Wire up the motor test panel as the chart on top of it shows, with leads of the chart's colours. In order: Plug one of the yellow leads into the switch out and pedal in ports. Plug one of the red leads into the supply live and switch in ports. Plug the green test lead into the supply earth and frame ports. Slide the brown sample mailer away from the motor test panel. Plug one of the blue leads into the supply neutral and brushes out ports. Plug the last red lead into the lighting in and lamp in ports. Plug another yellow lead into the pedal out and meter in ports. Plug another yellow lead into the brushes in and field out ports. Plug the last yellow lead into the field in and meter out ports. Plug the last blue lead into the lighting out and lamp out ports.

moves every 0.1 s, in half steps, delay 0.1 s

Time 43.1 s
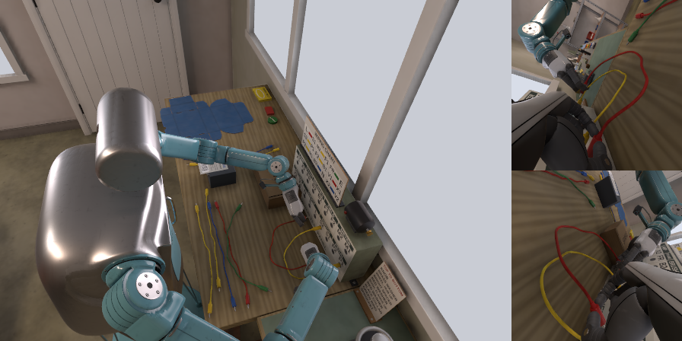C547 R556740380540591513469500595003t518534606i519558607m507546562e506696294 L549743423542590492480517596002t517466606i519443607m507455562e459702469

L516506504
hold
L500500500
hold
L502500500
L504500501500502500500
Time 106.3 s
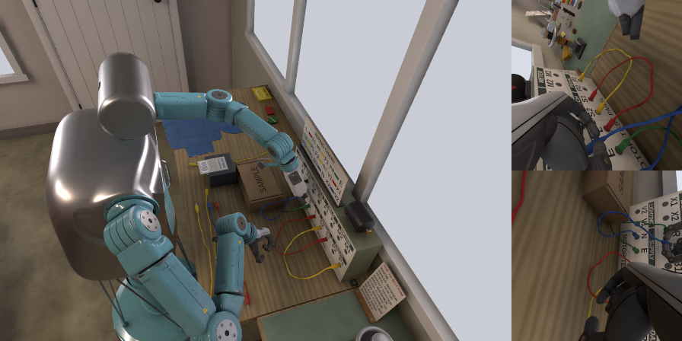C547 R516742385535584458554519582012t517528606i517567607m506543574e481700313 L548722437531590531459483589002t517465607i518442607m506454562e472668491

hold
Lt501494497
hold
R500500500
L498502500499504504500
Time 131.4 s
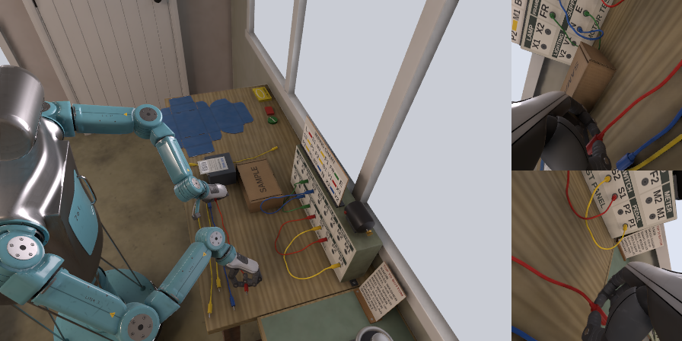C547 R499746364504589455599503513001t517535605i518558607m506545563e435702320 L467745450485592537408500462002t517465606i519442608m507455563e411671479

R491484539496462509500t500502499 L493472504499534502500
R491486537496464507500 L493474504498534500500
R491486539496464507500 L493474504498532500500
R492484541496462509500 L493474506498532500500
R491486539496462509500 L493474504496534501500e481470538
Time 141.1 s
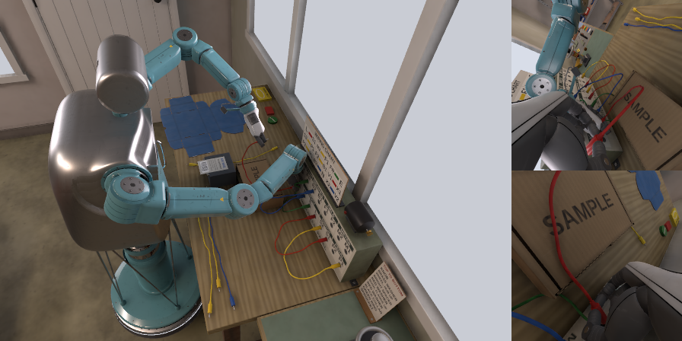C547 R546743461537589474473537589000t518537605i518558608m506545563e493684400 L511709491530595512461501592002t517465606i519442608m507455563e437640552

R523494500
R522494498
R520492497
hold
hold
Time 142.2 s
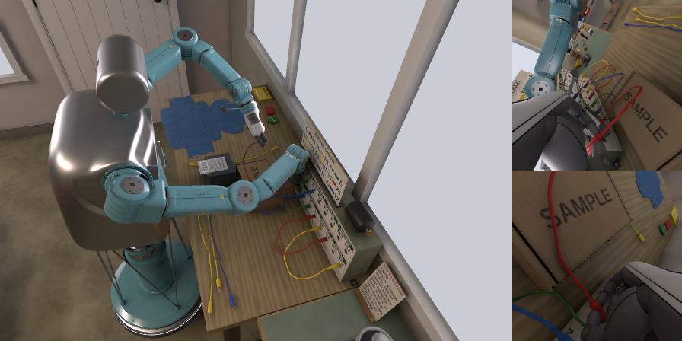C547 R548743461538589474473538589007t518531606i518564608m506544570e493683401 L511709491530595512461501592002t517465606i519442608m507455563e437640552

R474484502t500497500i500502500m500500504
R461472500
R440464490500506500500i500499500
R418462479501514498500e506520426
R407464468503522495500
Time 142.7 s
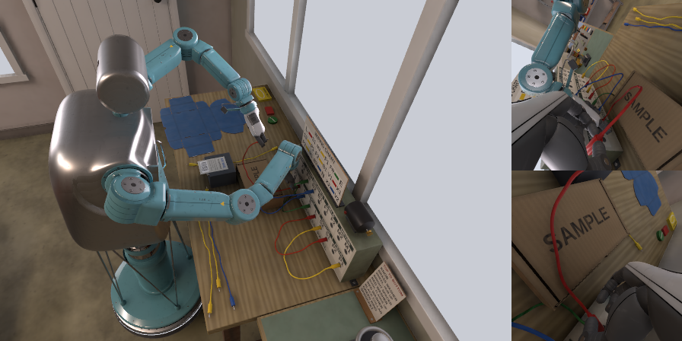C547 R537736460537589473476537590014t518527607i517567608m506544574e494687389 L511709491530595512461501592002t517465606i519442608m507455563e437640552

R407468458503528495500
R413476448505532495500
R421482440505536495500 L501500498
R434494426504536493500 L513504486500502502500
R449508414504536493500 L528508472
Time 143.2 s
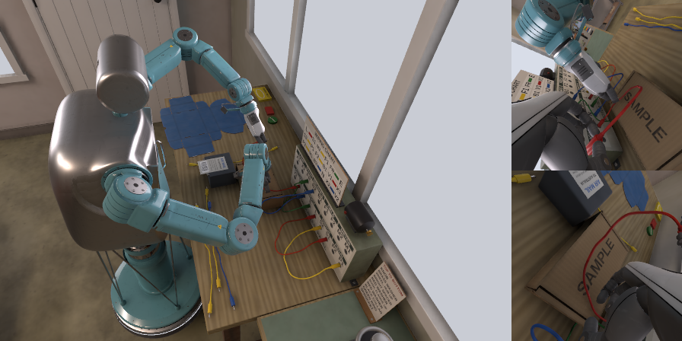C547 R514729447535588467503534594014t518527607i517567608m506544574e491694369 L511709491530595512461501592002t517465606i519442608m507455563e439641551

R468520405504536493500 L546512455500504502500
R481526400502534493500 L556514445499506504500e562520443
R487530398503532495500 L561522439499508504500t500494497e560526437
R489532398503532495500 L559528440499508502500t499493497i501507497
R487532400504532493500 L555538449499506502500t500492496i501508496
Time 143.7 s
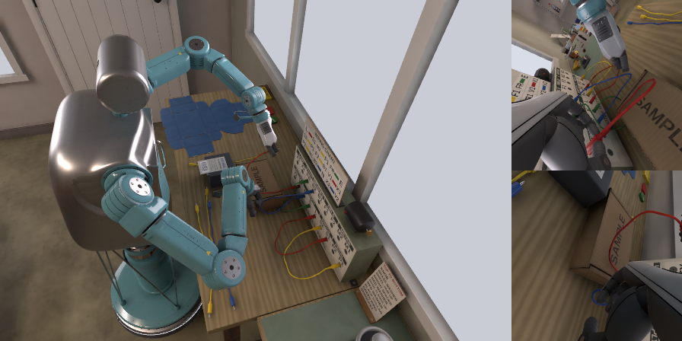C547 R508735421529587461534529590014t518527607i517567608m506544574e481697345 L525714478527596510466499594002t516465605i519442608m507455563e454647537

R488530404504530493500 L551544464500504502500t500491496i501509495
R491524422502524493500 L546536484500502500500t501490495i502510494
R494518444501518496500 L537522499i502511493
R497510470500510498500 L522510507t502490495
R498504490500504500500 Lt502492496i502509494
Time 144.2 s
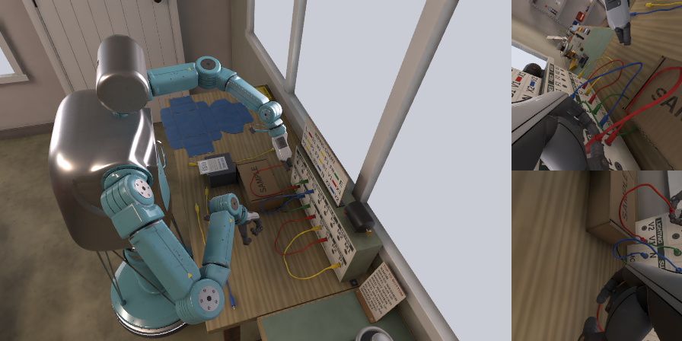C547 R505742400525587457555524580014t518527607i517567608m506544574e470694329 L537723472526596509469500595000t515464605i518443608m507455563e460658526

Lt501495498i501506497
Lt501496499i501505497
L500500500
L502502501
L507504502500502500500
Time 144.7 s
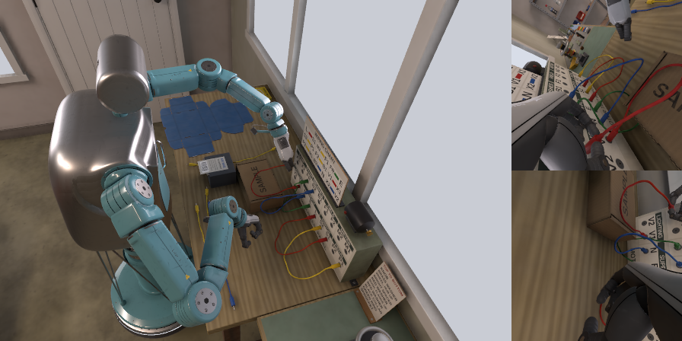C547 R505742400524587457555524580014t518527607i517567608m506544574e470694329 L537723472526596509468500595001t515465605i518442608m507455563e460658526

L509504502
L509504502
L509502502
L509498502
L507494502
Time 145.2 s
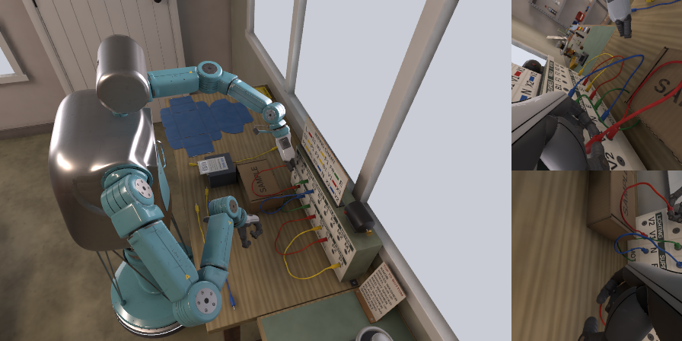C547 R505742400524587457555524580014t518527607i517567608m506544574e470694329 L539723473526596509469500595001t515465606i518442608m507455563e461660525

L507492502t501494498i501506497
L509492504t501493497i501507496
L500504500500500500500t501492496i502508495
hold
L500504502
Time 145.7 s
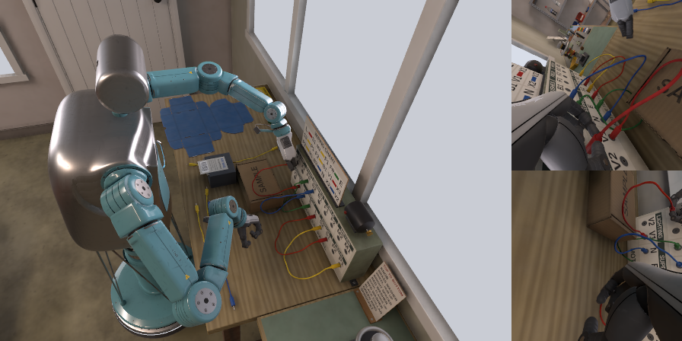C547 R505742400524587457555524580014t518527607i517567608m506544574e470694329 L539723473526596509470500595001t515464605i519443608m507455563e461660524

Li501508496
hold
hold
Lt501493497
L503500503500498500500t501492497i501509495
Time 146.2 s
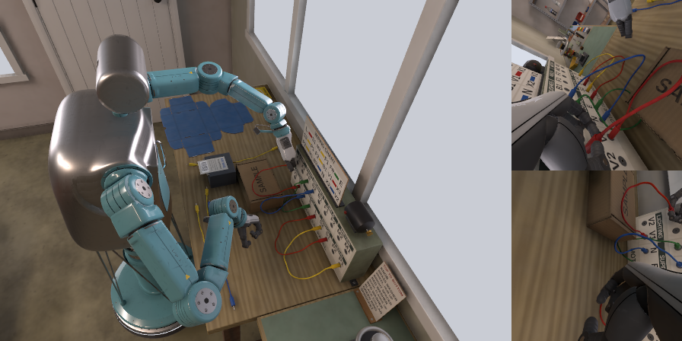C547 R505742400524587457555524580014t518527607i517567608m506544574e470694329 L539723473526596509470500595001t515464605i519443608m507455563e461660524

L503498505t501491496i502510494
L505496505t501490496i502511494
L509496504
L513498503500498498500
L500500500500500500500
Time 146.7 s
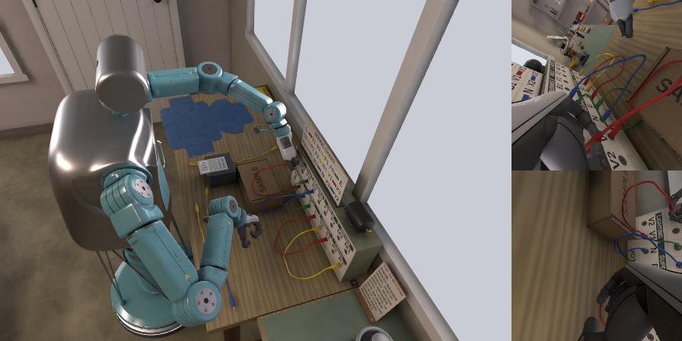C547 R505742400525587457555524580014t518527607i517567608m506544574e470694329 L540723473526596509469500595000t515464605i518443608m507455563e461660524

L499500502500500500500
hold
hold
hold
hold
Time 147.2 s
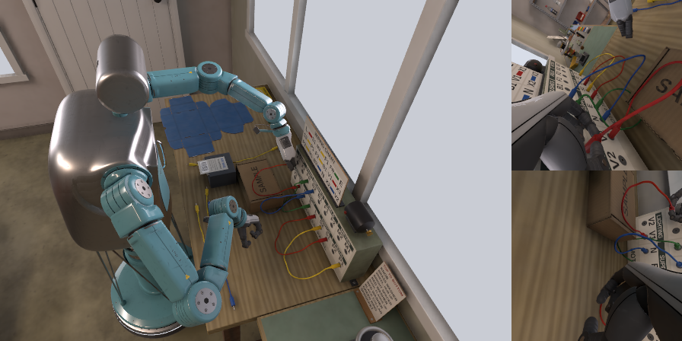C547 R505742400524587457555524580014t518527607i517567608m506544574e470694329 L539723473526596509469500595000t514464605i518443608m507455563e461660525

L496498499500498500500
L489498497
L489500497t502492496i502509494
Lt502495498i501506496
Lt502497499i501505497
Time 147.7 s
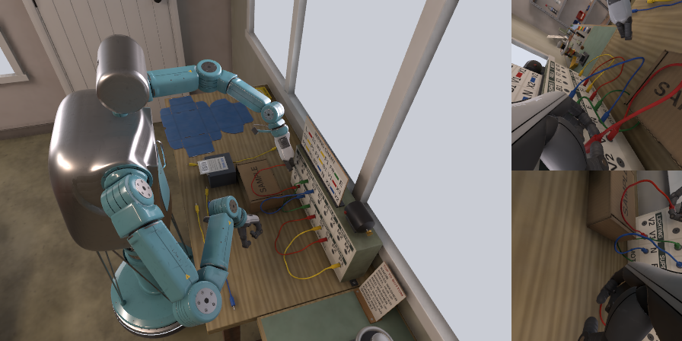C547 R505742400524587457555524580014t518527607i517567608m506544574e470694329 L538722473526596509468500595001t514464605i518443608m507455563e460659526

hold
hold
L502504500500498498500
L504506501500496498500
L507504502
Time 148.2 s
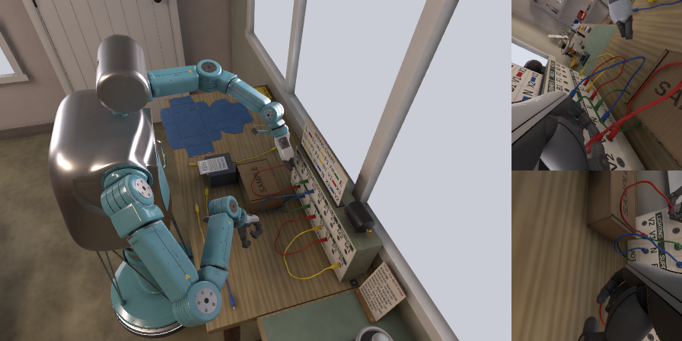C547 R505742400524587457555524580014t518527607i517567608m506544574e470694329 L538723473526596509467500594001t515465605i518442608m507455563e460659526

L509500502
L509496502
L507494502
L509494502t501495498
L511496503t501494497i502507496
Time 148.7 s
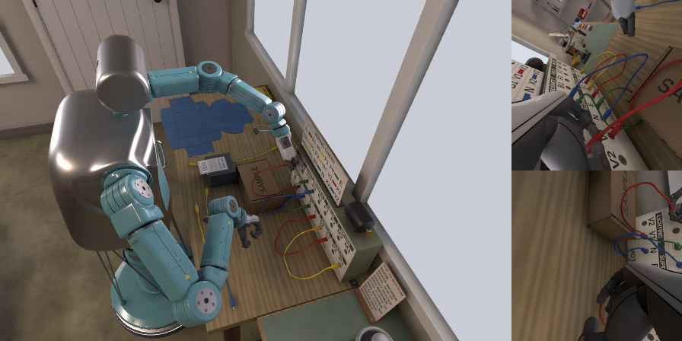C547 R505742400525587457555524580014t518527607i517567608m506544574e470694329 L540722473526596509467500594001t516465605i519442608m507455563e461659525

L500502500500500500500t501493497i502508496
Lt500493497
hold
L500500500i500507496
hold
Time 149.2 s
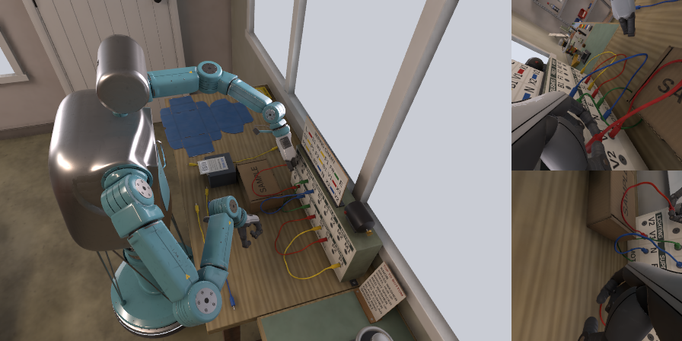C547 R505742400524587457555524580014t518527607i517567608m506544574e470694329 L539723473526596509467500594001t516465605i519443608m507455563e461659525

hold
L494500500t501492496i502509495
L487500497t501491496
L487500497t501494498i501506497
Lt501496499i500504498
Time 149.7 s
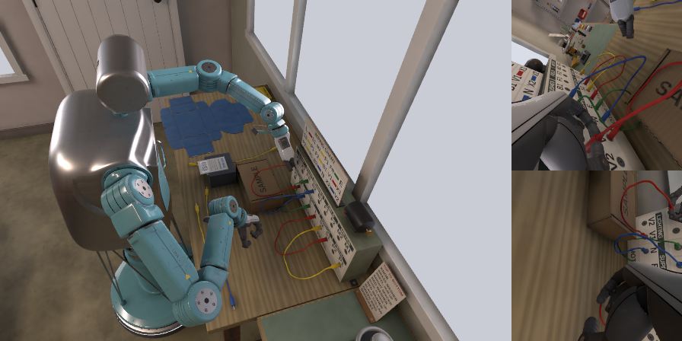C547 R505742400524587457555524580014t518527607i517567608m506544574e470694329 L537723473526596509467500594001t515465605i519443608m507455563e460659527

hold
hold
L502500500
L506502500
L509502502
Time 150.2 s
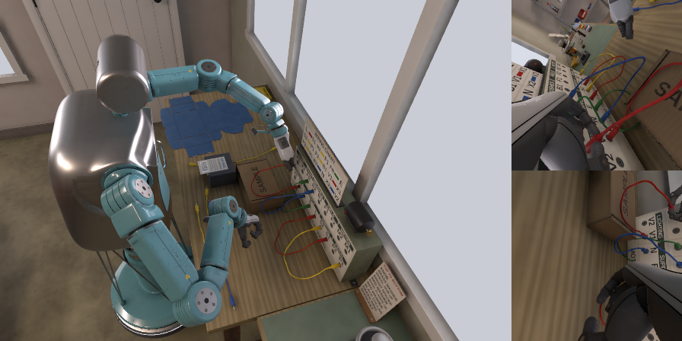C547 R505742400524587457555524580014t518527607i517567608m506544574e470694329 L538723473526596509467500594001t515465605i519442608m507455563e460659526

L509500502
L509498504
L507496502
L507494502
L511496503t501494498i501506497
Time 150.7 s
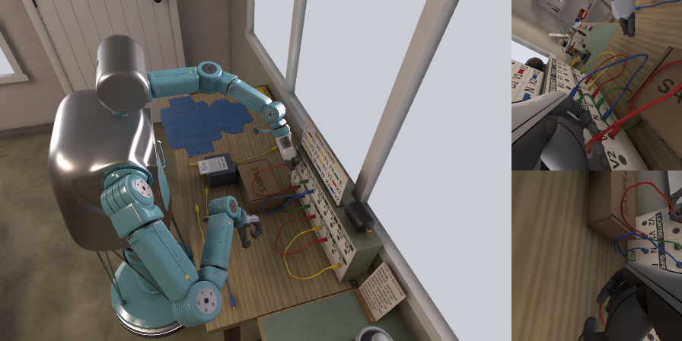C547 R505742400524587457555524580014t518527607i517567608m506544574e470694329 L539722473526596509467500594001t515465605i519442608m507455563e461660525

L500500500t501493497i501507496
Li501508496
hold
hold
hold
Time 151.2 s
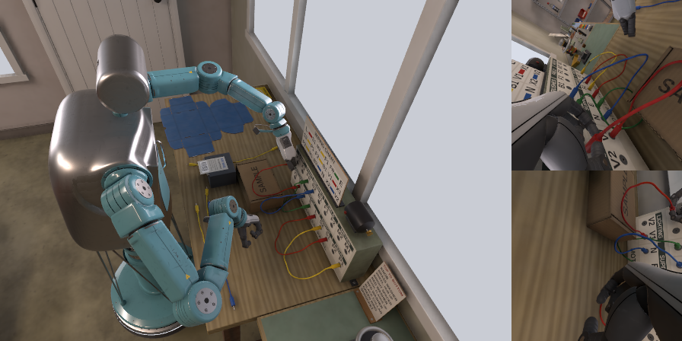C547 R505742400524587457555524580014t518527607i517567608m506544574e470694329 L539722473526596509467500594001t515465605i519443608m507455563e461660525

hold
Lt501495498i501506497
Lt501496498i501505497
hold
hold
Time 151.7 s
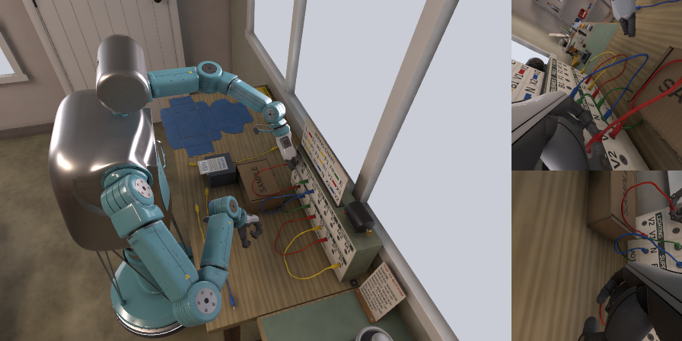C547 R505742400524587457555524580014t518527607i517567608m506544574e470694329 L539722473526596509467500594001t515465605i519443608m507455563e461660525

hold
L500498500
L502498501500504500500
L505500503
L507500502t501495498
L509498502t501494498i501506497
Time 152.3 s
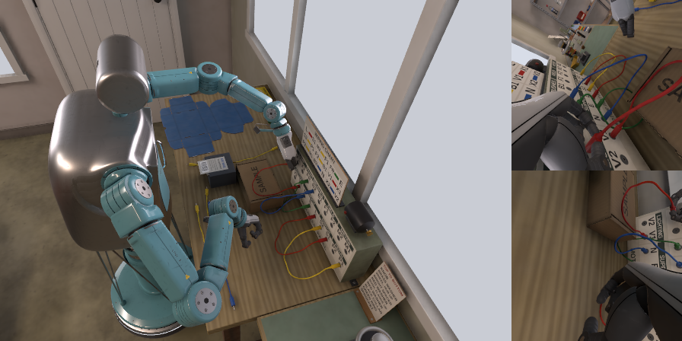C547 R505742400524587457555524580014t518527607i517567608m506544574e470694329 L540722473526596509469500595001t515465605i519443608m507455563e461660525

L511498503500500500500t501492497i501507496
L514500505t501491496i501508496
Lt501490496i501509495
L500500500500500500500t501489495i502511494
L500500502
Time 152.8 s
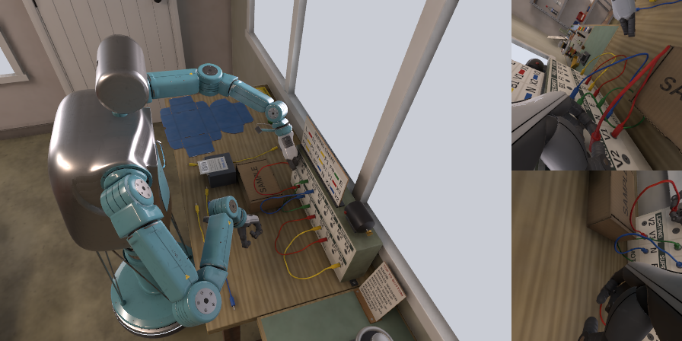C547 R505742400524587457555524580014t518527607i517567608m506544574e470694329 L541722473526596508469500595001t516465605i518443608m507455563e461661524

hold
hold
hold
hold
L496500501
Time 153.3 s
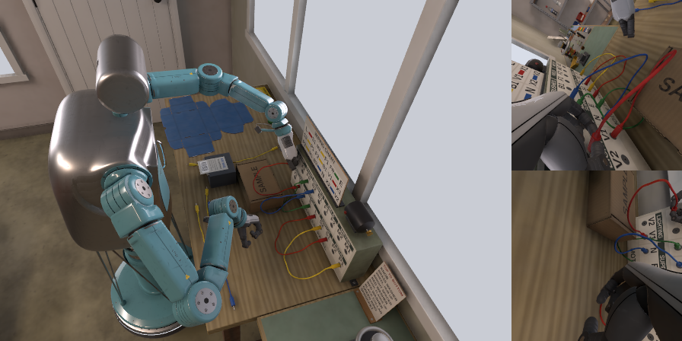C547 R505742400524587457555524580014t518527607i517567608m506544574e470694329 L540722473525596508470500595001t515464605i518443608m507455563e461661524

L492500500
L487498499t501492496i502509495
L487498497t501495498i501506497
L491500496t502496499i501505498
hold
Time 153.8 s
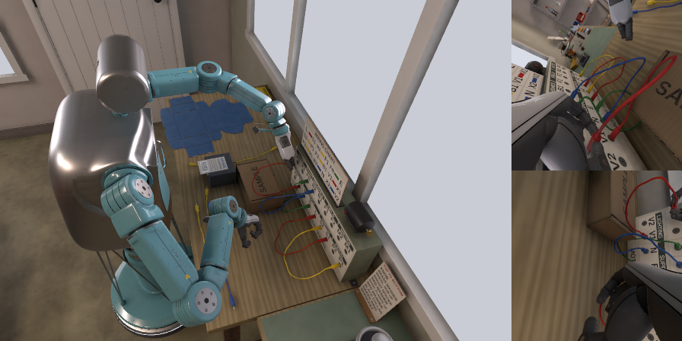C547 R505742400524587457555524580014t518527607i517567608m506544574e470694329 L538722473526596508469500595001t515465606i519443608m507455563e460660526

Li501505497
Lt501495498
L500500500500500498500
L500500500502498491500
L500502502506498484500
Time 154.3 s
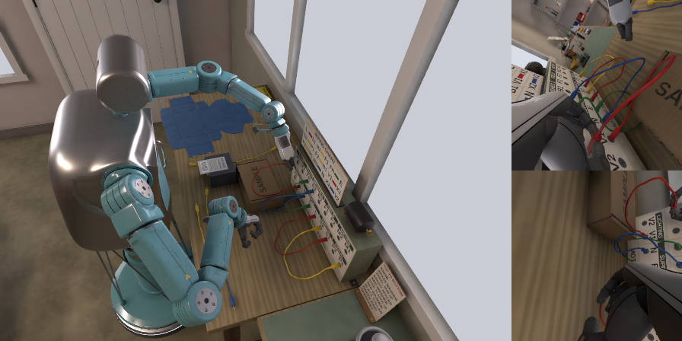C547 R505742400524587457555524580014t518527607i517567608m506544574e470694329 L538722473528596509469500595002t515465606i519443608m507455563e460659527

L502500501509498477500
L502500501509496471500
L502502501507496471500e496464509
L502502500507498478500
L502500500505500486500
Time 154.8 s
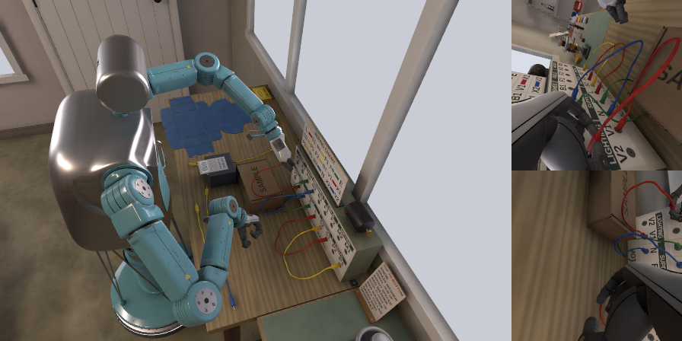C547 R505742400524587457555524580014t518527607i517567608m506544574e470694329 L539722474548586517466500594001t515465606i519443608m507455563e458652530

L506500500
L509500502
L509500502
L509500504
L511500503
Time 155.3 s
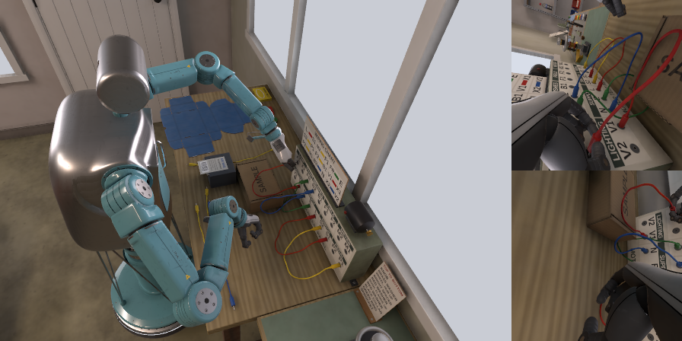C547 R505742400524587457555524580014t518527607i517567608m506544574e470694329 L541722474550585518466500594001t516465606i519443608m507455563e459653529

L511500503
L511500503
Lt500493497i501506497
Lt500492496i501507496
L500500500t500491496i501508496
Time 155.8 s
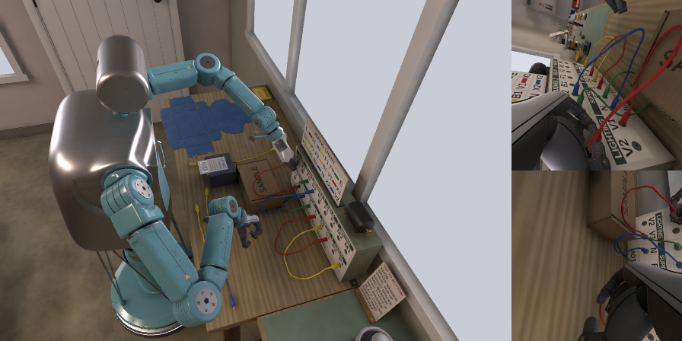C547 R505742400524587457555524580014t518527607i517567608m506544574e470694329 L543722474550585518467500594001t516465605i519443608m507455563e459654528

hold
Li502508495
hold
hold
hold
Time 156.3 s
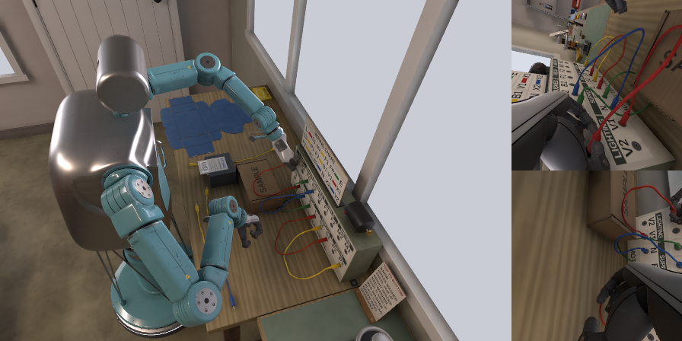C547 R505742400524587457555524580014t518527607i517567608m506544574e470694329 L543722474550585518466500594001t515465605i519443607m507455563e459653529

L503498503t502487493i502513493m500500501
L508498506t502483490i502516490
L512498507t502482490i503517489
L517496508
L518496508m500500499
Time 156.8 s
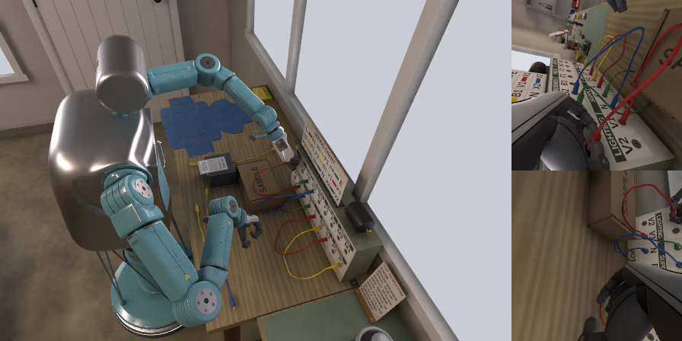C547 R505742400525587457555524580014t518527607i517567608m506544574e470694329 L543722475550585518467500594000t516464604i520443607m507455563e459654528

L519496510
L517496512500500498500
L516496515
L516496515t504483491
hold
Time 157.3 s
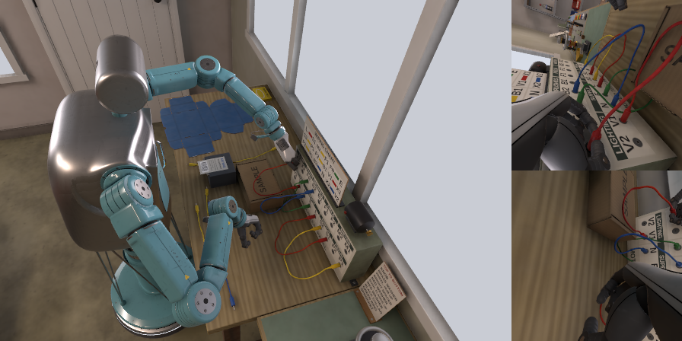C547 R505742399525587457555524580014t518527607i517567608m506544574e470694329 L545722475550585517467500595000t517463604i520443607m507455562e459656528

hold
hold
R505494495500506500500 L511496512t501491496i501509495
R508486490501512498500 L509498510t499500500i500501500
R510476483503520495500 L506498507t500501500i500499500
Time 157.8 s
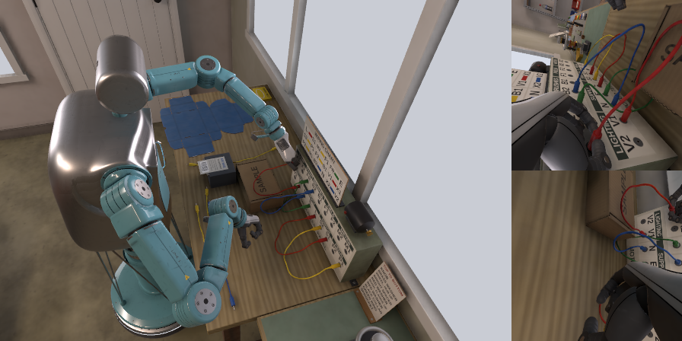C547 R506740398523587457560522577014t518527607i517567608m506544574e470694329 L545722475551584517467500594001t518464604i520441608m507455562e459656528

R511470479503524495500 L503498503500500500500t500502501
R513466476505526495500 L496496499t500503501i500500499
R515466476504528493500 L487488497t500503500i500499499
R518470481502528493500 L475470492t499508501i499493499m500501504
R523474486502528493500 L462458489498498500500t500505501i498492499m500502507
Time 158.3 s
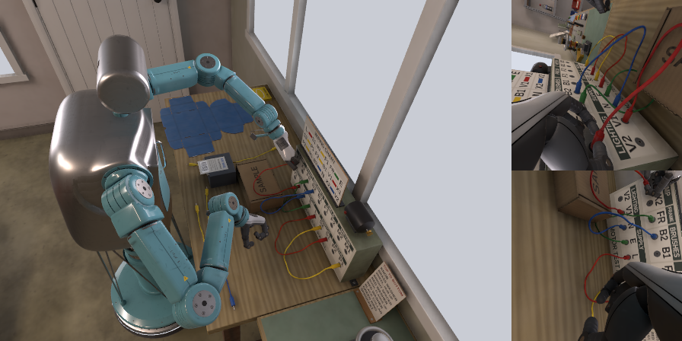C547 R510731392517588455578516560014t518527607i517567608m506544574e471692327 L542717474551584517467500594010t517471605i519436607m507456565e458652530

R529480491502528493500 L459466494499484502500t500503501i498495500m500501508e483464523
R532484494504528493500 L462482503499470502500t500501501m500500506e484490525
R535486499504526493500 L471494507497462503500m500500505
R539486500502526493500 L478502512496460501500i500501500
R542490502503528495500 L483506513496460501500
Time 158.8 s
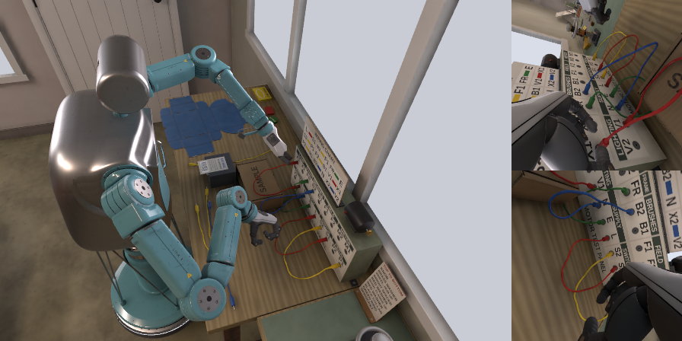C547 R517727391511588454591510541014t518527607i517567608m506544574e474694333 L533714476544585528445501583013t517473606i518433607m507457574e455650535

R542492504505528495500 L485510512496460501500
R543494508504528493500 L485510512496460501500
R546494509502528493500 L485512512496460501500
R546494509502526493500 L483512515496462501500
R545494507502526493500 L485512514496462501500
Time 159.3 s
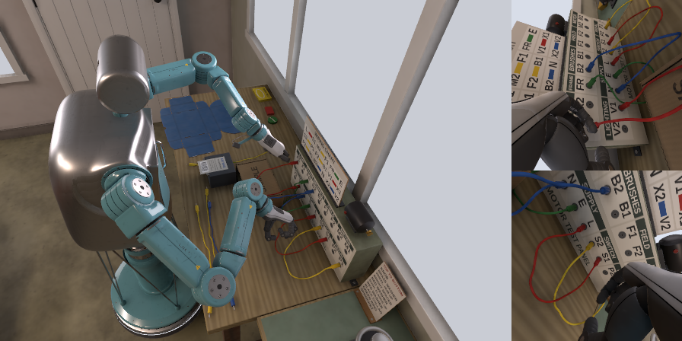C547 R529726393504589455598504517014t518527607i517567608m506544574e480697343 L529717480531587538419504558013t517473606i518433607m507457574e455656535

R545494507504526493500 L485512514499460502500e509508485
R541494506504524493500 L485512514499460502500e510504483
R533496506502520493500 L485510514498462500500
R522498505501514496500 L483512515496462501500
R511500503 L483512515496460501500
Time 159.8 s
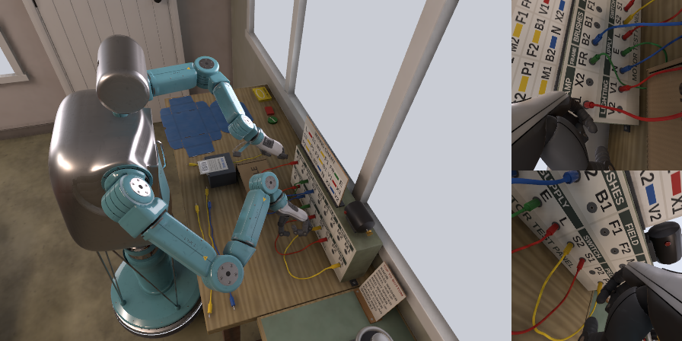C547 R538725395500591458600499497014t518527607i517567608m506544574e484697352 L524720484515588544403504526013t517473606i518433607m507457574e458659531

R504500499 L485512514497460503500
L485512516499462502500
L485512516498462500500e508508483
L485510516496460501500e508506483
L485510516497462503500e508500483
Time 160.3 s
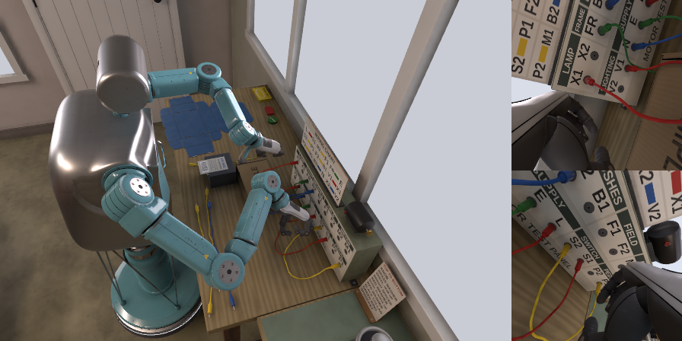C547 R539725395500591458600498497014t518527607i517567608m506544574e484698352 L519723488496590543401503486013t517473606i518433607m507457574e460662526

L486510512499470502500e507500486
L492506510500478500500
L495504505500488500500
hold
hold
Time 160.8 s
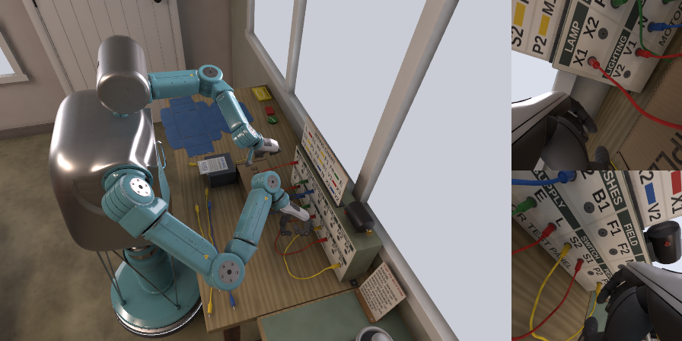C547 R539725395500591458600498497014t518527607i517567608m506544574e484698352 L517724490490590542404502472013t517473606i518433607m507457574e461663524

L500500500500500500500
hold
B494498500
B485495500
B474492500
B464488501
B455485501
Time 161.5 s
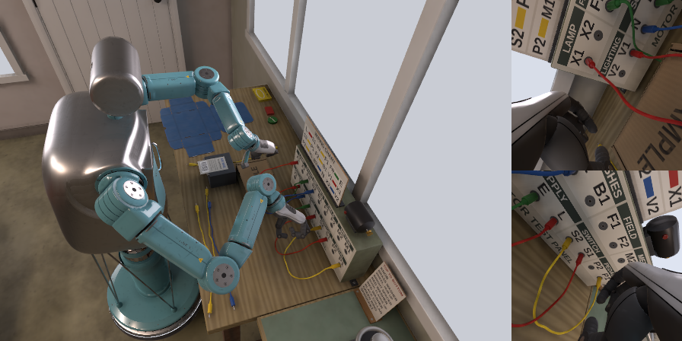C547 R530725389500591457600499497014t518527607i517567608m506544574e475698346 L508725484490590541404502472013t517473606i518433607m507457574e452663518

B448483501
B442482501
B439481501
B438480501
B438480501
